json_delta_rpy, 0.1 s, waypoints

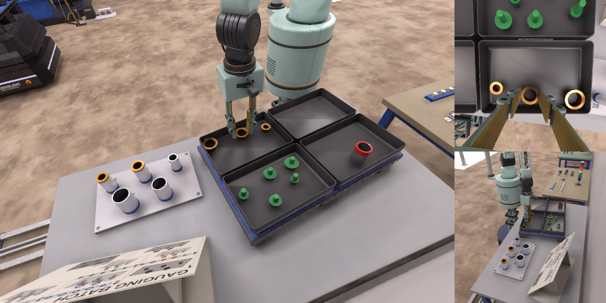R -452 -393 119, 0 0 -100, -100 -1 0, 50. Base. Camera -647 -920 666, 16 62 -77, 94 -32 -7

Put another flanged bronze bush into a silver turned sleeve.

{"arm": {"position": {"x": -0.6, "y": -0.1, "z": 34.2}, "rotation": {"roll": 0.0, "pitch": 0.1, "yaw": 0.0}, "grip": 0.23}, "base": {"forward": -0.5, "left": 0.0, "turn_left": 0.0}}
